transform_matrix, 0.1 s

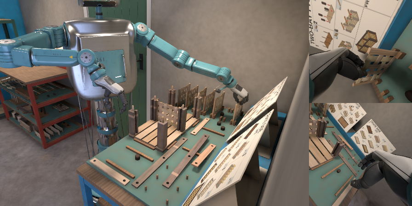R 478 -102 279, 0 0 -100, 82 58 0, 50, tips 15 14 125, 21 79 126, 4 79 126. L 513 693 140, -18 47 -86, -93 -37 0, 3, tips 15 -35 125, 24 -54 126, 7 -54 126. Base. Camera 1197 -357 655, -77 48 -43, 52 86 2
right matrix: -0.578 0.816 -0.005 0.478 0.816 0.578 0.002 -0.102 0.004 -0.003 -1.000 0.279; gripper: 0.050; thumb: 0.015 0.014 0.125; index: 0.021 0.079 0.126; middle: 0.004 0.079 0.126
left matrix: 0.322 -0.929 -0.184 0.513 -0.800 -0.371 0.472 0.693 -0.506 -0.005 -0.862 0.140; gripper: 0.003; thumb: 0.015 -0.035 0.125; index: 0.024 -0.054 0.126; middle: 0.007 -0.054 0.126
base: 0.000 0.000 0.000

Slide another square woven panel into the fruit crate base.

right middle: 0.005 0.079 0.126
left matrix: 0.322 -0.929 -0.184 0.513 -0.800 -0.371 0.472 0.693 -0.506 -0.005 -0.862 0.139; gripper: 0.000; thumb: 0.016 -0.049 0.120; index: 0.022 -0.048 0.124; middle: 0.006 -0.051 0.123
